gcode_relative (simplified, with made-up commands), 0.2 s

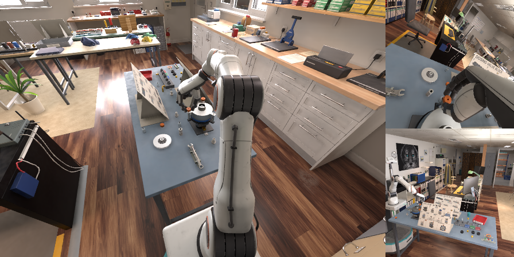R 661 -111 172, 1 -1 -100, 37 93 0, 17, tips 22 46 176, 34 85 177, 9 84 177, -15 60 80, -31 60 72. Base. Head -22 45. Camera 18 125 689, 66 -27 -71, -37 -93 0

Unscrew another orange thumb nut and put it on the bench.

G91 G1 X0.3 Y0.3 Z0.6 A0.0 B-0.1 C0.1 S1.8
